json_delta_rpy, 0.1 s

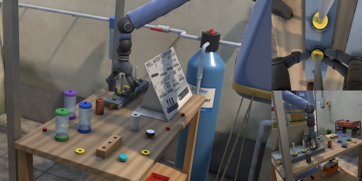R 801 -353 50, 0 1 -100, -100 -2 0, 41, tips 0 -32 159, 15 32 160, -15 30 160. Base. Camera -21 1427 798, 36 -87 -35, -91 -41 8

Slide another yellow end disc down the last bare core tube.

{"arm": {"position": {"x": 0.2, "y": -0.3, "z": 8.6}}}
